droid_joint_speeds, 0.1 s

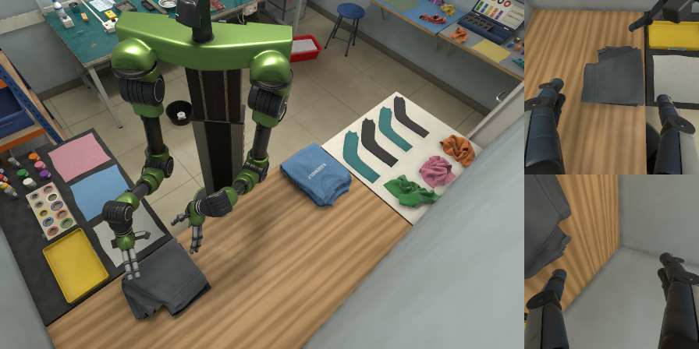R joints 6 7 117 2 -102 -34, 620 -218 1074, 81 31 -50, 38 37 85, 126, tips 0 -75 145, 12 74 147, -12 74 146. L joints -23 5 123 48 -102 73, 476 -64 1084, 50 -41 -77, -72 -69 -9, 126, tips 0 75 146, 12 -74 147, -12 -74 147. Torso joints 711. Base. Camera 860 183 2160, -54 3 -84, -4 100 7

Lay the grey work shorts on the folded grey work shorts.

[0.00, 0.00, 0.00, 0.00, 0.00, 0.00, 0.00, 0.000, 0.000, 0.000, 0.000, 0.000, 0.000, 0.000, 0.000, 0.000, 0.00, 0.00, 0.00, 0.00, 0.00, 0.00, 0.00, 0.000, 0.000, 0.000, 0.000, 0.000, 0.000, 0.000, 0.000, 0.000, 0.000, 0.000, 0.000, 0.00]
